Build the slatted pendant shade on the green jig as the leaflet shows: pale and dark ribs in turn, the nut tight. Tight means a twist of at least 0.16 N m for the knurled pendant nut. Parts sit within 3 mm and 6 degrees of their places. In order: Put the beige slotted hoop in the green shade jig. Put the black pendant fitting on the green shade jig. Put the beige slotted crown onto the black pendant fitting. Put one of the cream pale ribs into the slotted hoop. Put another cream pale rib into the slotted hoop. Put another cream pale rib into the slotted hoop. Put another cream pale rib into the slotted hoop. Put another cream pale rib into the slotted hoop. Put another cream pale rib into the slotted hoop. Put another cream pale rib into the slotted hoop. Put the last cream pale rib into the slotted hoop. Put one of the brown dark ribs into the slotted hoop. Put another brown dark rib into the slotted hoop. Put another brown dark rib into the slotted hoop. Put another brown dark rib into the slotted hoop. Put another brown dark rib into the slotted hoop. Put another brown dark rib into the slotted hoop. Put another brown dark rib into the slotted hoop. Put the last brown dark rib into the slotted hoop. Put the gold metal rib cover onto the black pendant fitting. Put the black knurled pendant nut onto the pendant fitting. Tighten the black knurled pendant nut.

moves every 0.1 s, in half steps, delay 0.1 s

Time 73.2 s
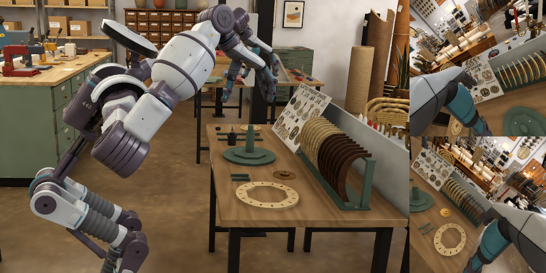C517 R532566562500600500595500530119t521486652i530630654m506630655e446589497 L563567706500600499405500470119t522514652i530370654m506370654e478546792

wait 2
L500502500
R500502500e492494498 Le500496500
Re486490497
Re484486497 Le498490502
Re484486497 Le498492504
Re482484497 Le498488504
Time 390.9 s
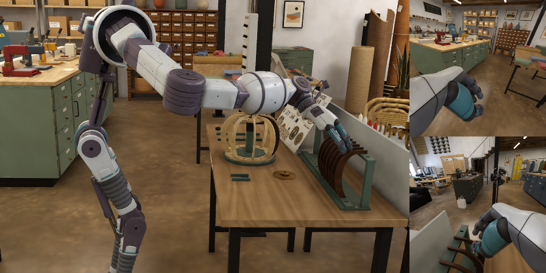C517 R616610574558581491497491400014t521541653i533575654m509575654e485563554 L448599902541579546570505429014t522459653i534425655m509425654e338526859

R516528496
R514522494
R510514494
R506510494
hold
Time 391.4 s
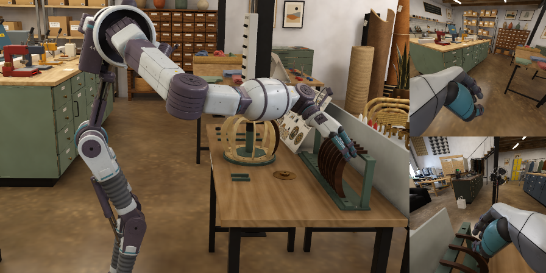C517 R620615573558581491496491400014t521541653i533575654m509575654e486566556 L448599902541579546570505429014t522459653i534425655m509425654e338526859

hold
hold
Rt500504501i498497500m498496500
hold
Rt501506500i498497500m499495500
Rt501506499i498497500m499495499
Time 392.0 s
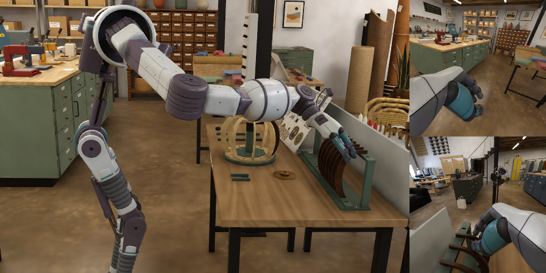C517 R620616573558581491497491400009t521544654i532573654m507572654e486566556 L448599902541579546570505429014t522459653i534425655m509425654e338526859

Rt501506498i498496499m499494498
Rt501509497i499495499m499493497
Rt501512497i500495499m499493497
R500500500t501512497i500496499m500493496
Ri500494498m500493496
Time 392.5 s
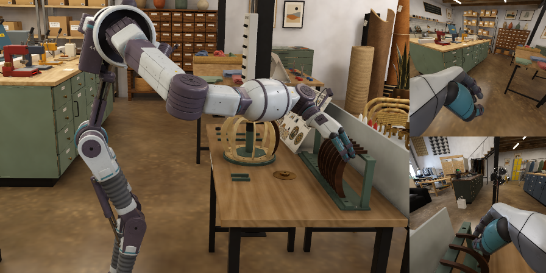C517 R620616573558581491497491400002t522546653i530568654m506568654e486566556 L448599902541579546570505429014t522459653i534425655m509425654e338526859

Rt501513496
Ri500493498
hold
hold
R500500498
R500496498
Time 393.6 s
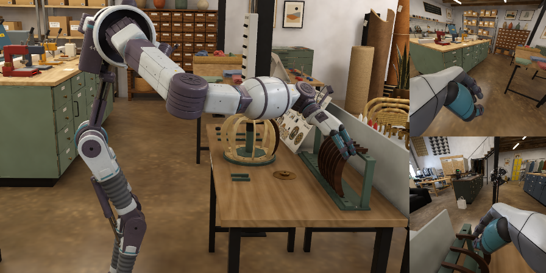C517 R620613573558581491497491400000t521547654i530567654m505567653e486565556 L448599902541579546570505429014t522459653i534425655m509425654e338526859

R500492500m501497500
Rm501496500
Rt501513496
Rt500510497m501494498
Rt500509498m501494497
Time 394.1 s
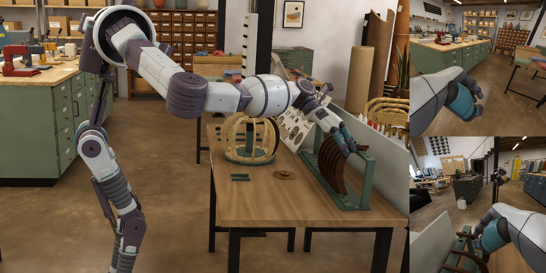C517 R620611573558581491497491400000t522546654i530567654m506567654e486565556 L448599902541579546570505429014t522459653i534425655m509425654e338526859

R498498500t500508498
R484494498502498500500
R466486497e475464471
R440476496504494500500
R424470502506490500500
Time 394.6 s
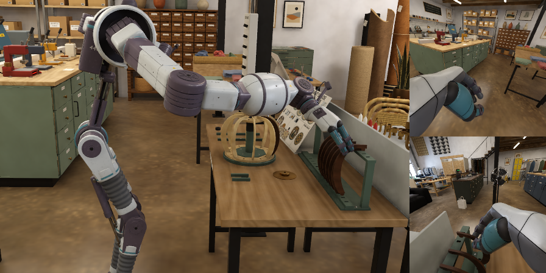C517 R617609572558581492497492400001t522545654i530566654m506566653e484562553 L449599902541579546570505429014t522459653i534425655m509425654e338526859

R420470516506482500500
R427476536504474500500
R438482556504464502500
R448488573502454504500
R456490587502448502500
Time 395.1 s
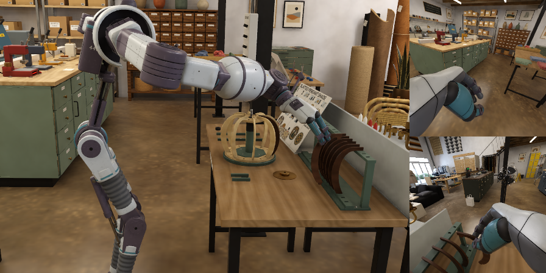C517 R598603580559580505516495401000t522545654i530566654m506566653e469539541 L448599902541579546570505429014t522459653i534425655m509425654e338526859

R459492595502444502500
R461492599502442502500
R463492599502442502500
R463492599502442500500
R463494599502442500500
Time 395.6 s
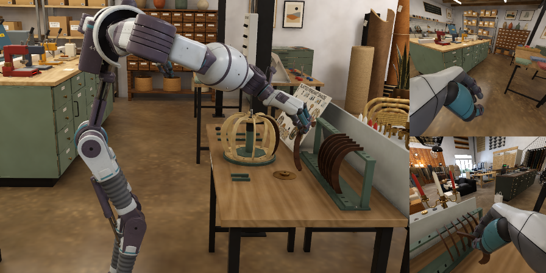C517 R586601605549581532560495420000t522545654i530566654m506566653e462522538 L448599902541579546570505429014t522459653i534425655m509425654e338526859

R463494599502442500500
R465496599502442502500
R468498593502442502500
R470504589502442500500
R470510583502444500500
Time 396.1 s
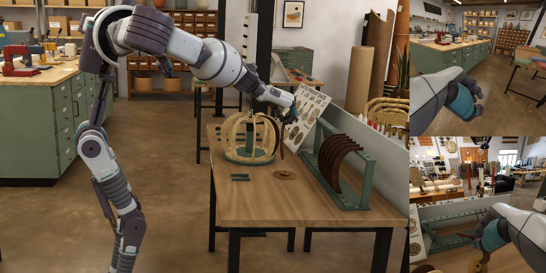C517 R576600632526582551592496460000t522545654i530566654m506566653e461518538 L448599902541579546570505429014t522459653i534425655m509425654e338526859

R472514579502446502500
R478514567502450502500
R481516556504454500500
R483518550504458500500
R483518550502458500500
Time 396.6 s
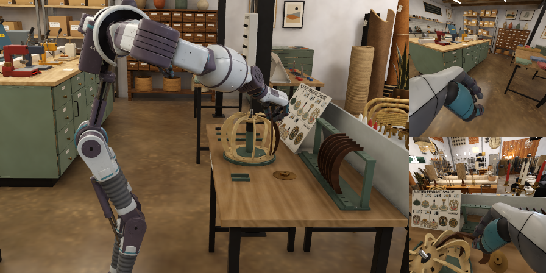C517 R568603651500582558600497505000t522545654i530566654m506566653e465528539 L448599902541579546570505429014t522459653i534425655m509425654e338526859

R483520552502458500500
R485516546502464500500
R489512534502474500500
R494506518500486500500
R498502506500494500500
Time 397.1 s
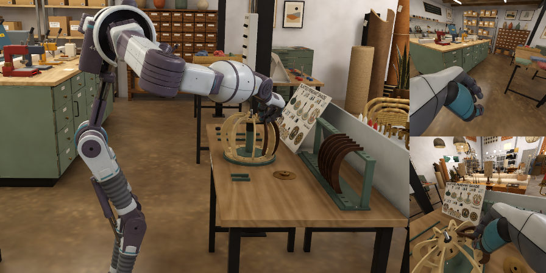C517 R563607663482581556593496537000t522545654i530566654m506566653e469548542 L448599902541579546570506429014t522459653i534425655m509425654e338526859

hold
hold
hold
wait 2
R500502500
R498504500500498500500
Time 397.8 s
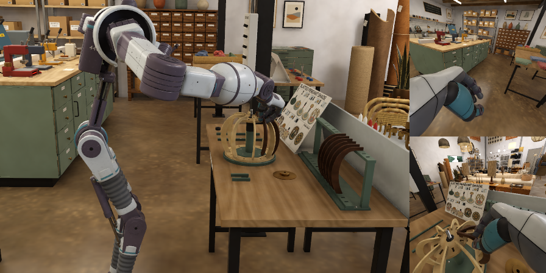C517 R563608663480581555592496539000t522545654i530566654m506566653e469550543 L448599902541579546570505429014t522459653i534425655m509425654e338526859

R498508502500496502500
R498510502500494502500e502524506
R500512502500494502500
R500510500500496502500
hold
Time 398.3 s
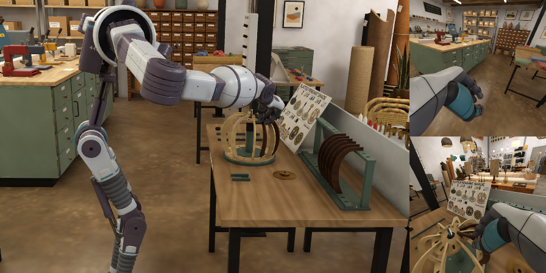C517 R562610664477581554591497542000t522545654i530566654m506566653e469554544 L448599902541579546570505429014t522459653i534425655m509425654e338526859

R500502500
hold
hold
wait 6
R500498498
R500498498498500500500
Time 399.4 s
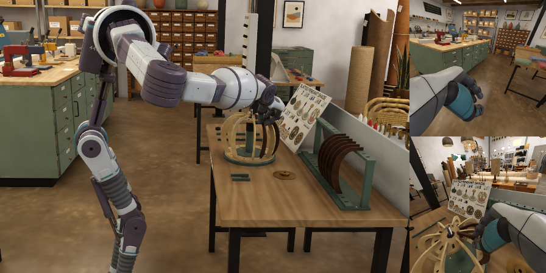C517 R562610664476581554590497543000t522545654i530566654m506566653e470555544 L448599902541579546570505429014t522459653i534425655m509425654e338526859

hold
hold
hold
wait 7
R500500500502500500500
hold
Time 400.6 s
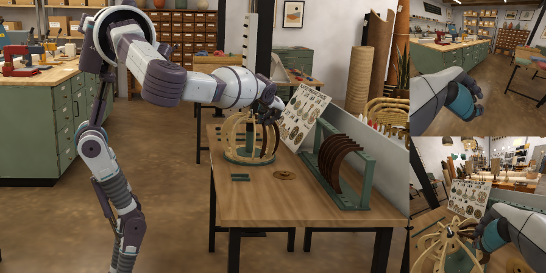C517 R562610663476581553590498543000t522545654i530566654m506566653e470554544 L448599902541579546570505429014t522459653i534425655m509425654e338526859

hold
hold
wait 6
R500500498
hold
hold
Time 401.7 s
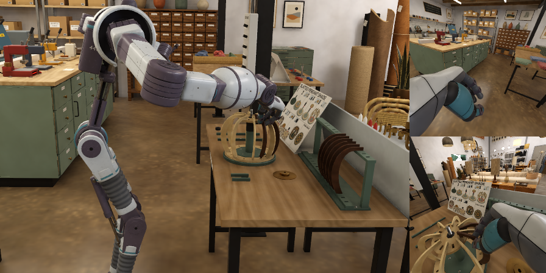C517 R562610663476581554590497543000t522545654i530566654m506566653e470554544 L448599902541579546570505429014t522459653i534425655m509425654e338526859

hold
R500502500
R500504500
R500504500
R500504500
hold
R500504500
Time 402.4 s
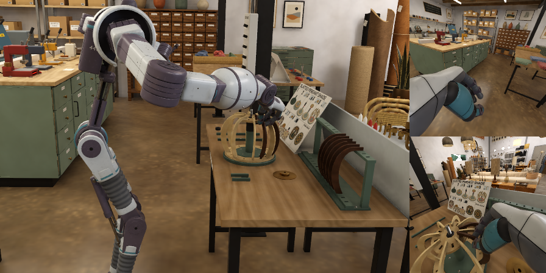C517 R562611663476581554590497543000t522545654i530566654m506566653e470554544 L448599902541579546570505429014t522459653i534425655m509425654e338526859

hold
R500504500
hold
R500504500
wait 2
R500502500
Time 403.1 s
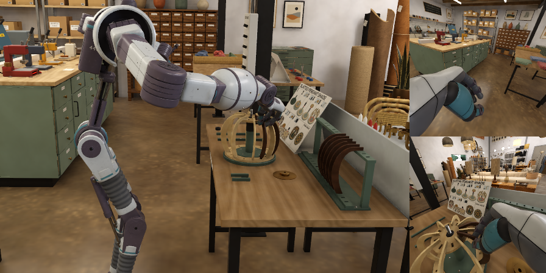C517 R562612663476581554590497543000t522545654i530566654m506566653e470555544 L448599902541579546570505429014t522459653i534425655m509425654e338526859

R500500500
R500498500
R500496500
R500494500
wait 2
R500498500
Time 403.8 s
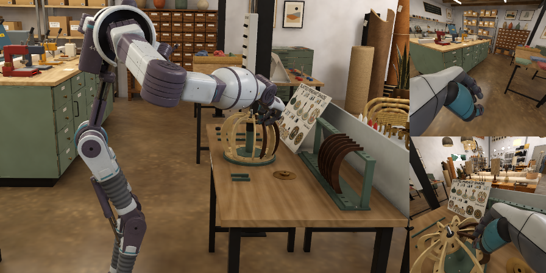C517 R562611663476581554590497543000t522545654i530566654m506566653e470554544 L448599902541579546570505429014t522459653i534425655m509425654e338526859

hold
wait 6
R498500502
hold
hold
hold
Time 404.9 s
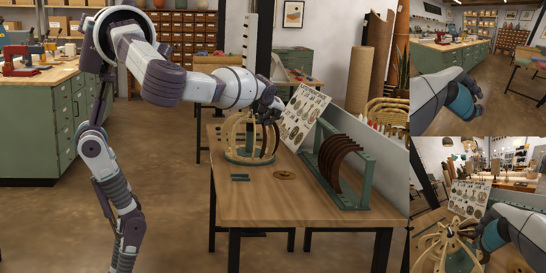C517 R562610663476581554590497543000t522545654i530566654m506566653e470554544 L448599902541579546570505429014t522459653i534425655m509425654e338526859

R500500502
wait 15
R500502500
R500504500
hold
R500504500
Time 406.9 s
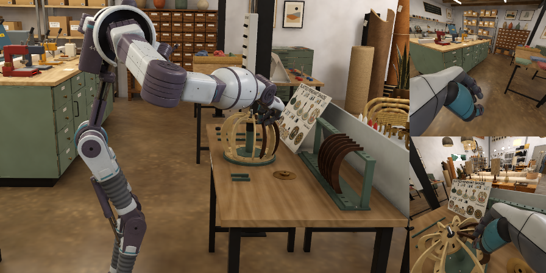C517 R562611664476581554590497543000t522545654i530566654m506566653e470555544 L448599902541579546570505429014t522459653i534425655m509425654e338526859

hold
R500504500
hold
R500504500
R498504500
R498506500
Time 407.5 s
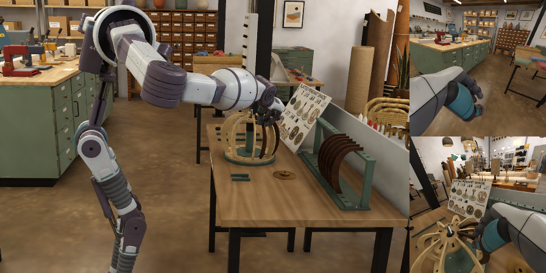C517 R562612664476581554590497543000t522545654i530566654m506566653e470555544 L448599902541579546570505429014t522459653i534425655m509425654e338526859

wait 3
R500504500
R500502500
R500500500
R500496500
hold
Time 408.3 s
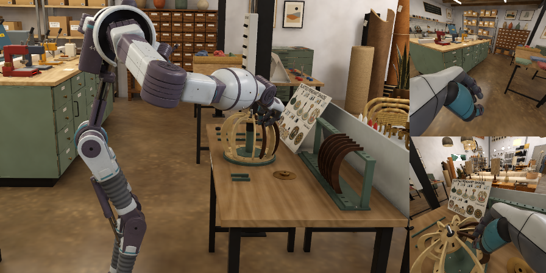C517 R562611664476581554590498543000t522545654i530566654m506565653e470555544 L448599902541579546570505429014t522459653i534425655m509425654e338526859

R500496500
hold
R500498500
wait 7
R502500500
hold
